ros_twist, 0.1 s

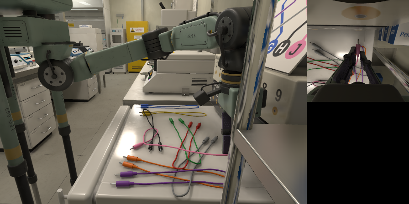R 770 -246 78, 9 1 -100, 9 -100 0, 11. Base. Camera 638 -609 309, -12 94 -33, 99 13 0

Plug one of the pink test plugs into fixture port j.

twist: {linear: {x: 0.019, y: 0.001, z: -0.008}, angular: {x: 0.00, y: 0.00, z: 0.00}}
gripper: {position: 0.000}
cmd_vel: {linear: {x: 0.000, y: 0.000}, angular: {z: 0.00}}
